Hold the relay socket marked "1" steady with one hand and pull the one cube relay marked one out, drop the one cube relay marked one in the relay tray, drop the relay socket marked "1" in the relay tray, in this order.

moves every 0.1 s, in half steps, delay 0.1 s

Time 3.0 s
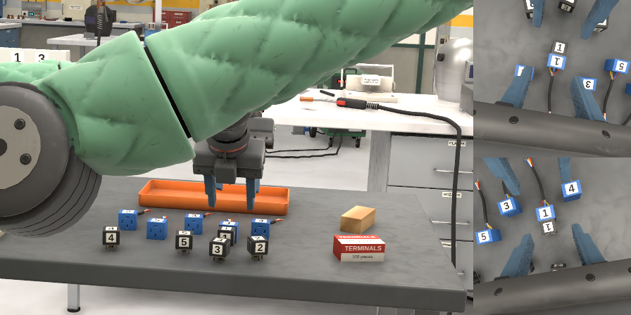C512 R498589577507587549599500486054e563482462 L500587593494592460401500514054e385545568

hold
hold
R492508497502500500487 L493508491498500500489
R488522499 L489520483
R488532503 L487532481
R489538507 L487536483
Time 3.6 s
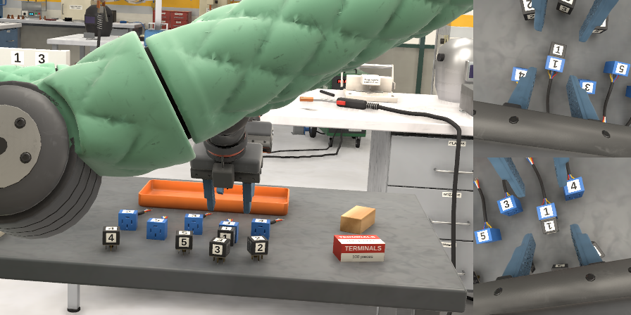C512 R496593577507586550599500486041e563483466 L499591591494591459401500514043e382549569

R495540510 L489540483
R499538510 L495540484e509528493
R501532510 L497538486e515520493
R499526510 L497530488
R498520506 L495520492
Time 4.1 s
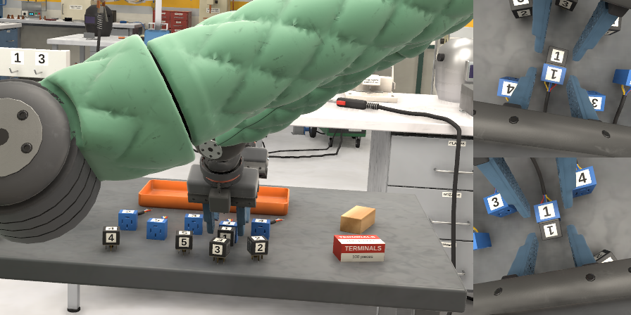C512 R496604580507586550599500486041e563488474 L497602588494591459401500514043e380555570

R498512504 L494512494500500498500
L496504496
R498498498
hold
R498496498500500500460 L498496498500500500460
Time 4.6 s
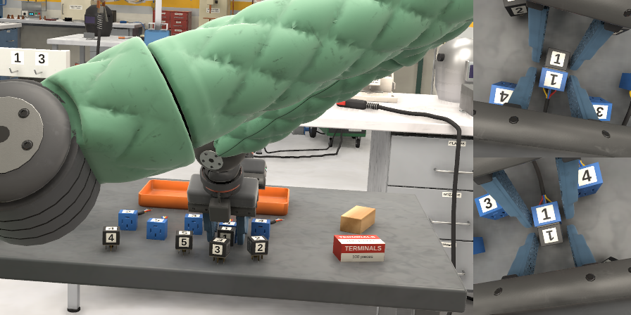C512 R496606581507586550599500486041e563489475 L497605587495591459401501514043e379556570

L498496498500500500460
L498498498500500500460
hold
L498498498500500500490
L498498498500500500490
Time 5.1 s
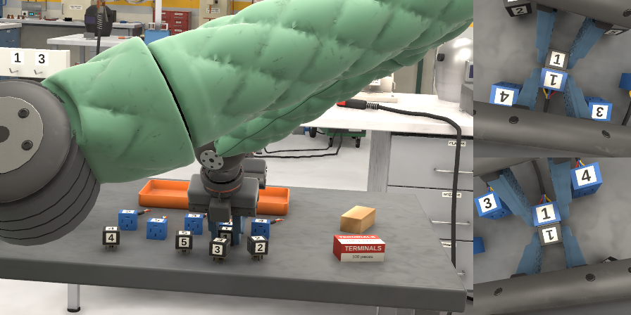C512 R496606581507587550599500486027e563489475 L497605587494591459401500514031e379556570

L498498498500500500490
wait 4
R496494494498500500500 L498494500
R497490488496498500500 L498492500
R497492486506490498500 L498490502
R497494486514484497500 L498490506
R497492486502494500500
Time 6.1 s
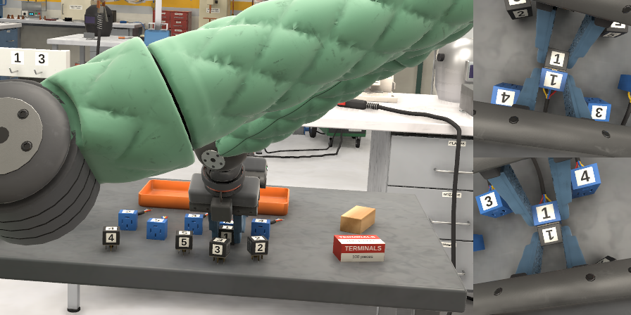C512 R496606580505584554600500490027e566491472 L497604586495591459401500513031e379556570

R493490487484510503500 L497492508
R491492489476520502500
R489494489476520502500 L495496510
R495496488492504501500
R499498486512488499500 L500494506
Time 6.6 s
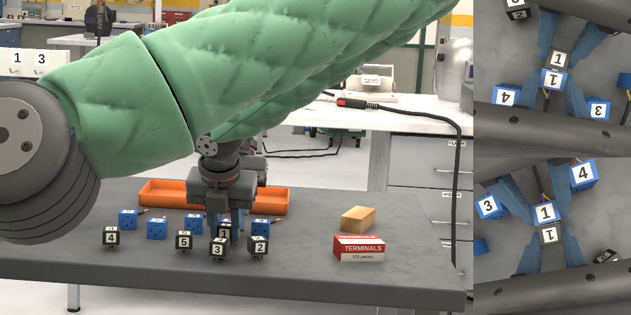C512 R496604580508590542598500481027e560483478 L497603587494590457401500515031e380556569

R503500486522478498500
R501500488520478497500 L500496506
R495496490502496498500e500500506
R489494489484512501500 L495494510
R487492491474520502500 L493494512
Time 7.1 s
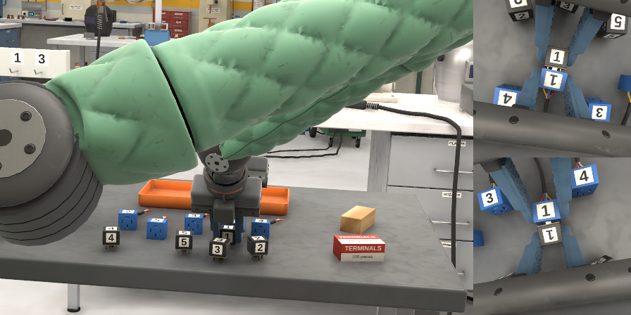C512 R496605580506586550599500488027e563487474 L497603587494590458401500515031e379556569

R491494487476520502500
R497496486494504502500
R501500486512488499500
R501500486520478497500
R499500488518478497500 L499494508
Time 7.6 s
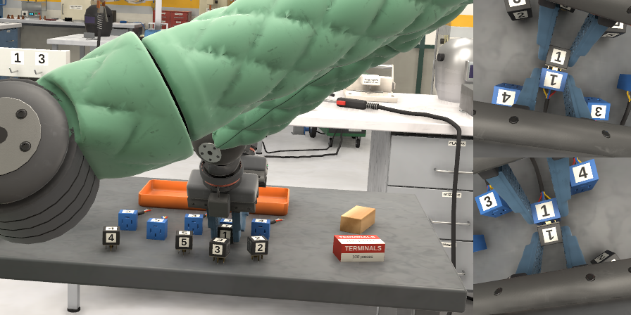C512 R496605580506586551599500488027e563487473 L497603586494591458401500514031e380556569

R495496488502496500500
R491494489484512501500 L495494510
R489492489474520502500
R489494487476520502500 L495494510
R495496486494504502500e487488517
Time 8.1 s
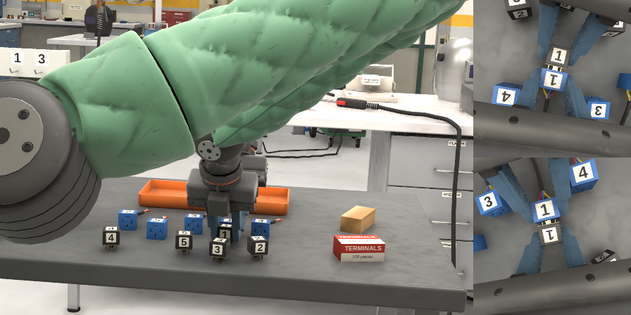C512 R495604580509590542598500480027e558481478 L497603587494590458401500515031e380556569

R499500486512488499500e519524485
R503502486520478497500 L502496506
R501500486518480497500
R495496488500496500500
R491492491482512503500
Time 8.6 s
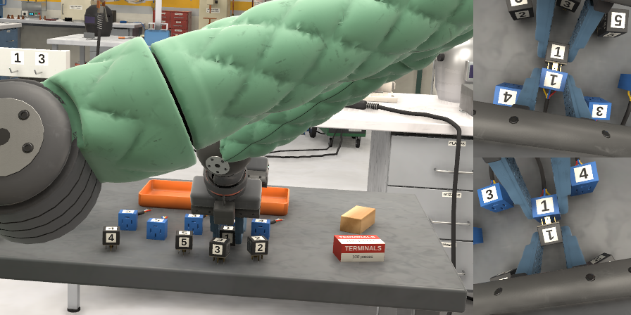C512 R496605578504585553600500491027e564488471 L498604588494591459401500514031e380556569

R488490497476522502500 L494494502
R492494497478522500500
R500496496496504500500
R504498496514486499500
R504498494514488499500
